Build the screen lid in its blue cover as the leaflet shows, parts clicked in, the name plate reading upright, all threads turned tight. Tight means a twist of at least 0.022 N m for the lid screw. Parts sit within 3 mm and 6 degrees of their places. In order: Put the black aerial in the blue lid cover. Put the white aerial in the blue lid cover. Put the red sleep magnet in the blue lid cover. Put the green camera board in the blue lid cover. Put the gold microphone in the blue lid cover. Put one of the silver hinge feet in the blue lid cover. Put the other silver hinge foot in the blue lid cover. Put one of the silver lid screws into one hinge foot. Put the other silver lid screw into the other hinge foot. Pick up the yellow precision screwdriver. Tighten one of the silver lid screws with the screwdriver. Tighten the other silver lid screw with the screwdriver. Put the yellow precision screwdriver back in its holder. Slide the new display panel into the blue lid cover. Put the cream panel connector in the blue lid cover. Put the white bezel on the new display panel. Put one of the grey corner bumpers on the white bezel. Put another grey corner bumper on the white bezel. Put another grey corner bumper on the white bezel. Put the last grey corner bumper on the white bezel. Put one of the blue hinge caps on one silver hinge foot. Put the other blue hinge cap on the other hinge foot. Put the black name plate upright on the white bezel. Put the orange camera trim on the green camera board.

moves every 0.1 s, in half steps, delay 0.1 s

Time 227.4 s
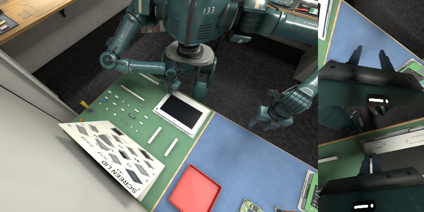C561 R510696379500600501581500441008e436632385 L604661310499600500596501471050e658592361

R500520500
L500500500
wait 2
R500512500
R500506500
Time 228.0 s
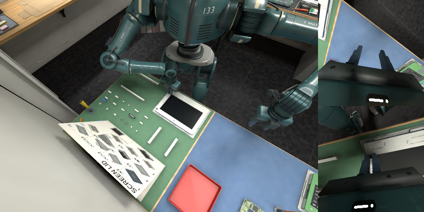C561 R510697379500600501581500441008e436632385 L604661310499600500596501471050e658592361

R500502500
R500498500500502500510
R500498500498502500505
hold
hold
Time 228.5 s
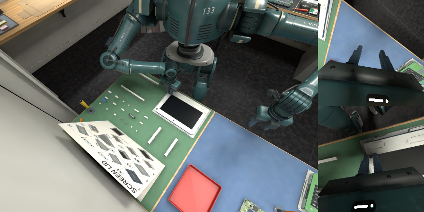C561 R510696379500600500580500440013e436632385 L604661310499600500596501471050e658592361

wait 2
R500490500
R496482496
R472482478
R444488458502498500506
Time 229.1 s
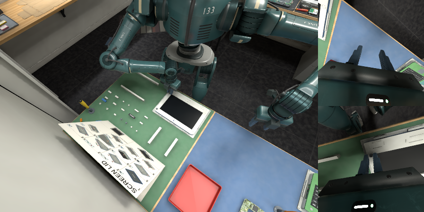C561 R510695379500600500580500440013e435631385 L604661310499600500596501471050e658592361

R423492442
R412496433
R406498430
R406498428
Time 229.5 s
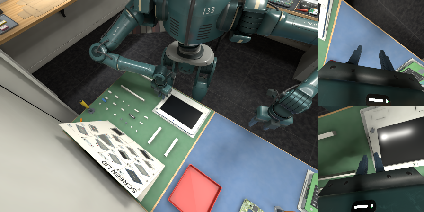C561 R495692368500600501581500441019e424622390 L604661310499600500596501471050e658592361

R406496428
R408498429
R408498429
R408498431
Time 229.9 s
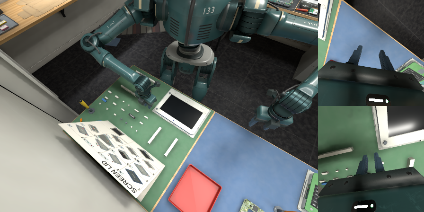C561 R475692352501600501581500441019e417615396 L604661310499600500596501471050e658592361

R410498433
R416498437
R429502446
R446508456
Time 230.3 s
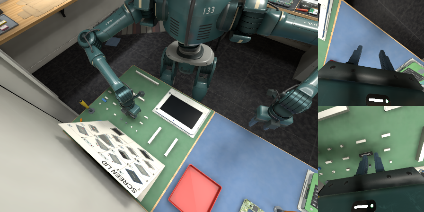C561 R455692337501600501580500441019e416613397 L604661310499600500596501471050e658592361

R463516471
R477520484
R489514493
hold
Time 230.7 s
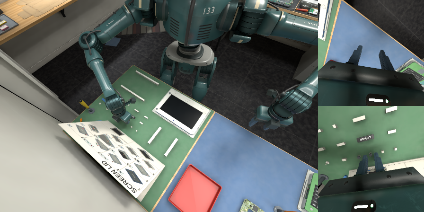C561 R447694330501600501581500441019e418614395 L604661310499600500596501471050e658592361

hold
hold
R498508500
R498516500
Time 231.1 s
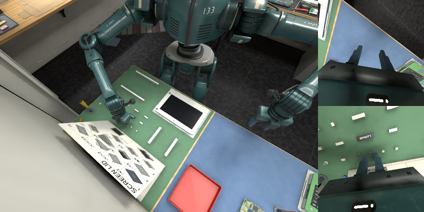C561 R446695330501600501581500441019e418614395 L604661310499600500596501471050e658592361

R500518500
R500514500
hold
hold
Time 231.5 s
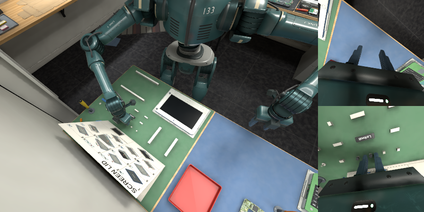C561 R446698330501600501581500441019e419615394 L604661310499600500596501471050e658592361

R500500500498500500481
hold
R500500500
hold
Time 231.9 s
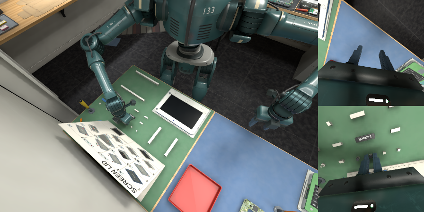C561 R446699330500600500581500441009e418616394 L604661310499600500596501471050e658592361

hold
hold
R500490500
R504480500
R524468496
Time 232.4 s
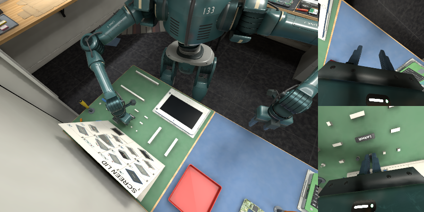C561 R446698330500600500581500441008e418615395 L604661310499600500596501471050e658592361

R550464492
R583474485
R609490483
R621500482
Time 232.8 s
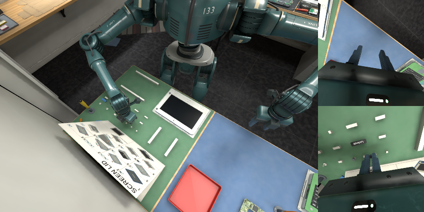C561 R456691328500600500581500441008e420613391 L604661310499600500596501471050e658592361

R621500482
R621500480
R621500480
R621500480500500498500
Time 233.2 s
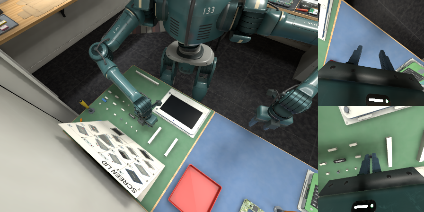C561 R482691324500600500581500441008e433617378 L604661310499600500596501471050e658592361

R621500482
R619500482
R621500480
R617500480
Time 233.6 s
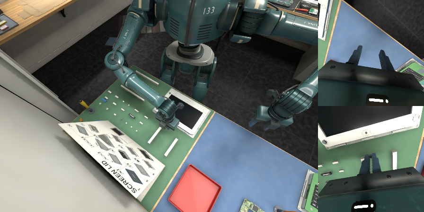C561 R508691320501600501581500441008e452619368 L604661310500600500596500471050e658592361

R609500483
R593504486
R575508488
R553514492
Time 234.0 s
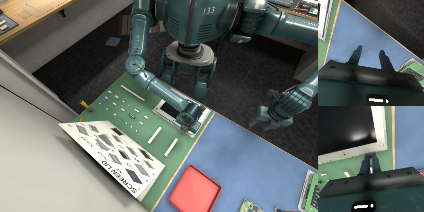C561 R532691317501600501581500441008e474620362 L604661310499600500596501471050e658592361

R532518495
R514514497
R504504498500500500500
hold
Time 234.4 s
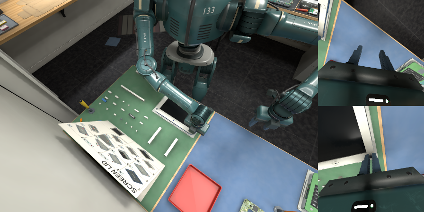C561 R540694316501600500581500441008e484621363 L604661310499600500596501471050e658592361

hold
R500502500
R500504500
R500504500
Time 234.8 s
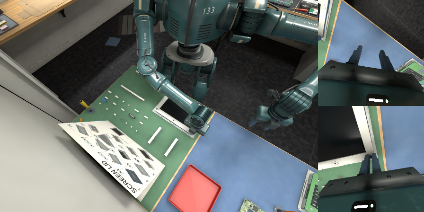C561 R540695315501600500580500441008e484621363 L604661310499600500596501471050e658592361

R500504500
R500506500
R500506500
R500506500
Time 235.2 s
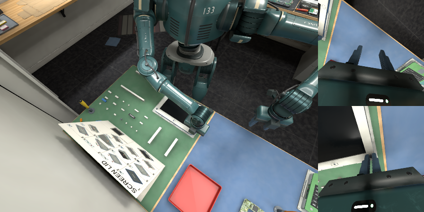C561 R540696315501600500580500441008e484622363 L604661310499600500596501471050e658592361

R500510500
R500514500
R500518500
hold
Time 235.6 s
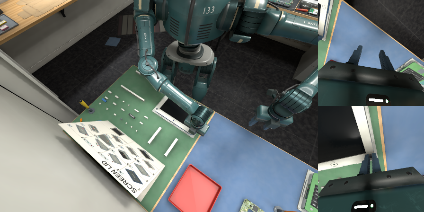C561 R540696315501600500580500441008e485622363 L604660310499600500596501471050e658592361

hold
R500512500
R500510500
R500506500
R500502500500500500510
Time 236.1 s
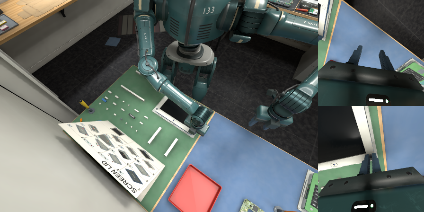C561 R540696315500600500581500441008e485622363 L604661310499600500596501471050e658592361

R500502500500500500505
hold
hold
hold
hold
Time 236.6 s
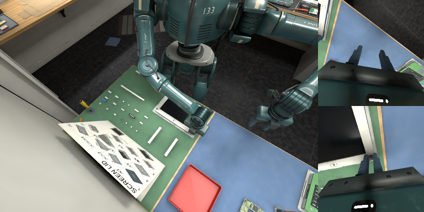C561 R540697315500600500581500441013e485622363 L604661310499600500596501471050e658592361

R500492500
R496482500
R470474506
R439472513
R409482518
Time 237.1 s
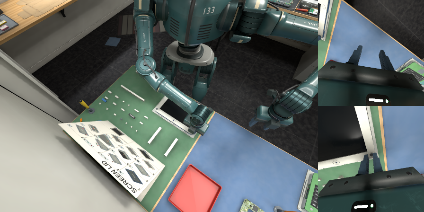C561 R538693316500600500581500441013e480621362 L604661310499600500596501471050e658592361

R393494521500500500506
R386500524
R386502524502500500500
R384502524
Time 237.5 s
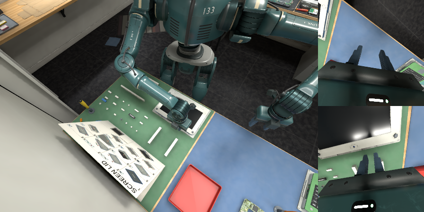C561 R516691320500600500581499441019e458619365 L604661310499600500596501471050e658592361

R386500524
R388500523
R388502525
R388502525
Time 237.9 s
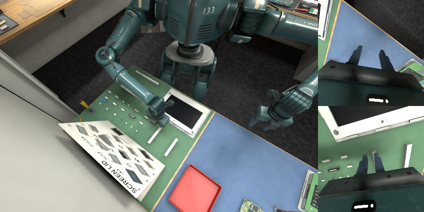C561 R491691325501600500581500441019e437616375 L604661310499600500596501471050e658592361

R388500523
R387500521
R390500523
R394500523
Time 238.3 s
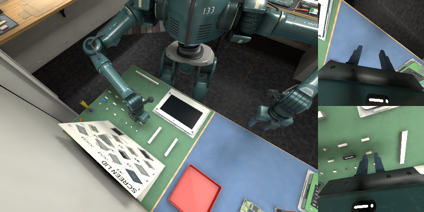C561 R467691330501600500581500441019e423614388 L604661310499600500596501471050e658592361

R399502520
R413506517
R433512514
R455516510
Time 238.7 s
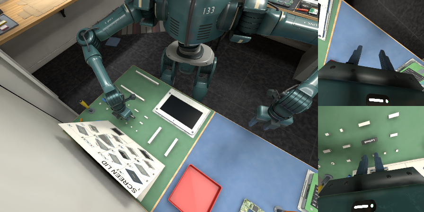C561 R445692335501600500581500441019e415611399 L604661310499600500596501471050e658592361

R472518506
R486512503
hold
hold
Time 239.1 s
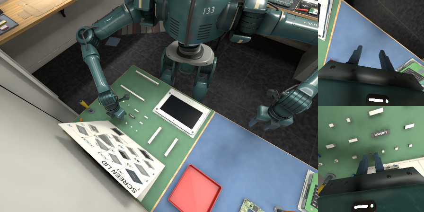C561 R438695336501600501581500441019e413612402 L604661310499600500596501471050e658592361

hold
R502508500
R500516498
R500518500
R500514500
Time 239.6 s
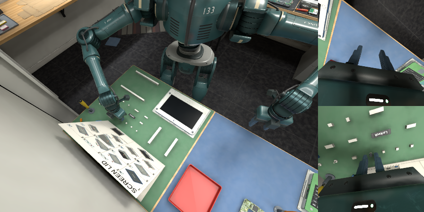C561 R438697336501600500580500441019e414613401 L604661310499600500596501471050e658592361

R500508500
hold
hold
R500500500500500500481
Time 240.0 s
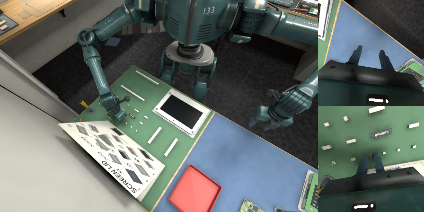C561 R438698336501600500580500441019e414614401 L604661310499600500596501471050e658592361

hold
hold
hold
hold
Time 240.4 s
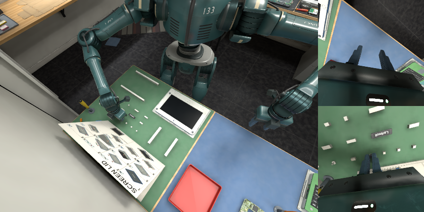C561 R438698336501600501580500441008e414614401 L604661310499600500596501471050e658592361

hold
R500492500
R504482502
R530468502
R560464503
R591476503
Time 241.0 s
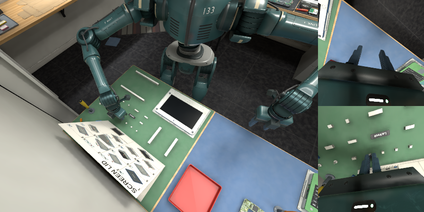C561 R439696336501600500580500441008e414612401 L604661310499600500596501471050e658592361

R611490505
R621500508
R621502506
R621502506
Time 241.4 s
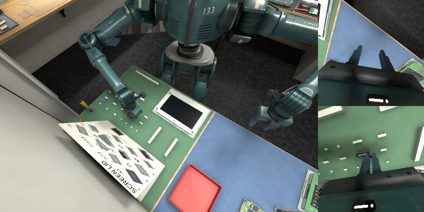C561 R463691337500600501580500441008e418614394 L604661310499600500596501471050e658592361

R621502506e554514443
R619502508
R621502508
R621504506
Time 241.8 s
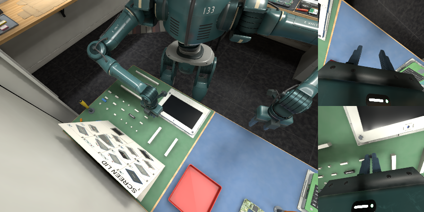C561 R489692339500600501580500441008e430617382 L604661310499600500596501471050e658592361

R621502506
R621500506
R621500506
R621502506
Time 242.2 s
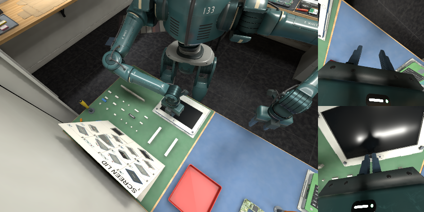C561 R512692340500600501581500441008e448622371 L604661310499600500596501471050e658592361

R619502506
R615502505
R609502505
R595502504
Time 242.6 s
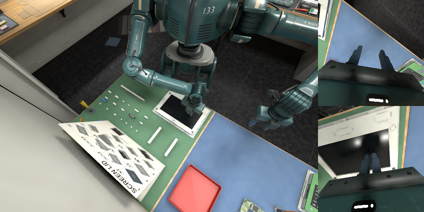C561 R541693342500600501580501441008e470625365 L604661310499600500596500471050e658592361

R577504504
R554508504
R536510501
R518506501
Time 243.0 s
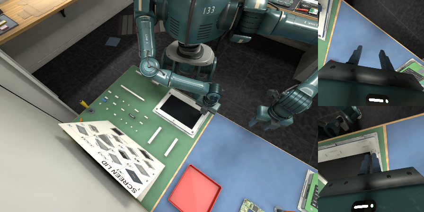C561 R558694343500600501581501441008e487626365 L604661310499600500596501471050e658592361

hold
hold
hold
R498502498
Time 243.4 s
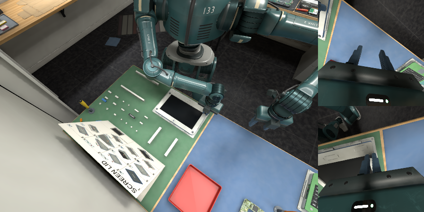C561 R560694343500600501581500441008e489626365 L604661310499600500596501471050e658592361

R498504498
R500506500
hold
R500504500
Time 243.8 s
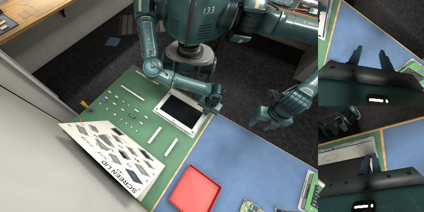C561 R560695343500600501580500441008e489626365 L604661310499600500596501471050e658592361

R500506500
R500508500
R500510500
R500514500
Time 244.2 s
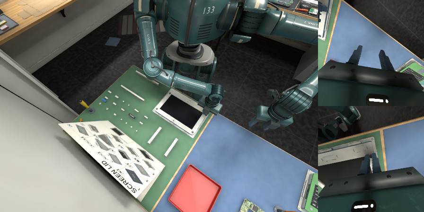C561 R560696343500600501581500441008e489626365 L604661310499600500596501471050e658592361

R500518500
R500518500
hold
hold
R500512500
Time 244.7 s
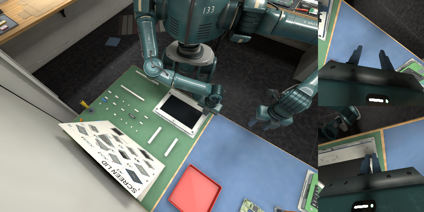C561 R560696343500600501581500441008e490627365 L604661310499600500596501471050e658592361

R500508500
R500504500
R500500500500500500510
R500500500500500500505
hold
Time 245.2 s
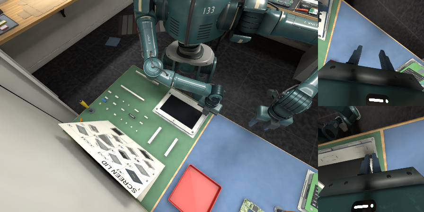C561 R560696343500600501581500441012e489627365 L604661310499600500596501471050e658592361

hold
hold
hold
R500490500
R494482500500504500500
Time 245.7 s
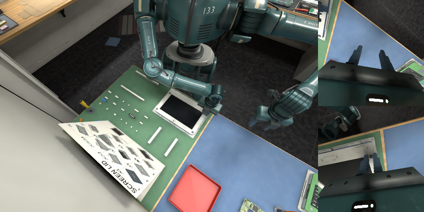C561 R560696343500600501581500441013e489627365 L604661310499600500596501471050e658592361

R466482501498516500500
R434486501496528500500e428506500
R406492500494540499500
R390498501494548499500
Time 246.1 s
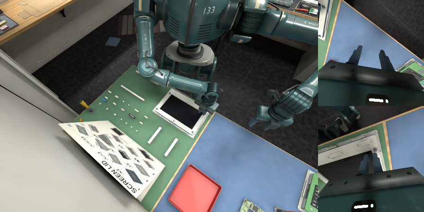C561 R553693343500600499573499432013e481626365 L604661310499600500596501471050e658592361

R382498502494552499500
R382498504496552496529
R382500504496552496500
R382500504496552496500
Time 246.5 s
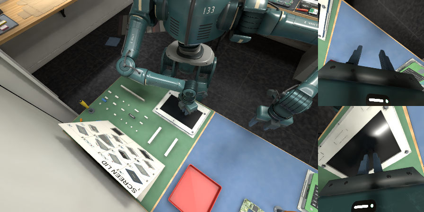C561 R528692343501600494543494410016e456627369 L604661310499600500596501471050e658592361

R382500504496552496500
R382500502494552497500
R382500504494552495500
R382498504496550494500
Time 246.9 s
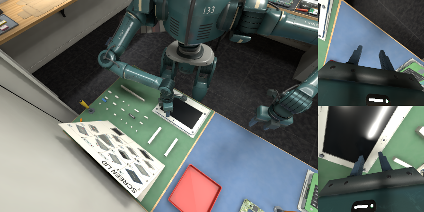C561 R502692344501599490505490401042e435626382 L604661310499600500596501471050e658592361

R382500504496550494500
R380500502493552493500
R380500502493552493500
R382498502495550492500
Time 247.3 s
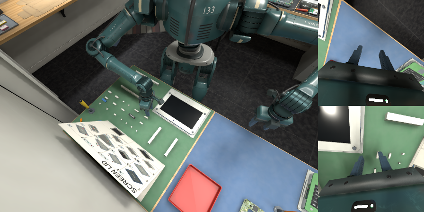C561 R480692344501599486472487405042e419623399 L604661310499600500596501471050e658592361

R384498502495550490500
R382500502495550490500
R380500504495550490500
R380500504493550489500
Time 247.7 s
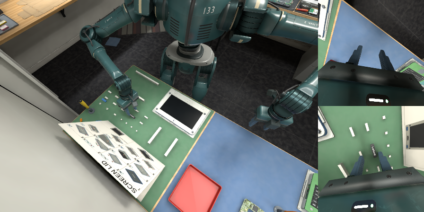C561 R451692345502598481433487427042e410618416 L604661310499600500596501471050e658592361

R382498502493552489500
R384498500495552488500
R388498485495550488500
R397500470495546488500
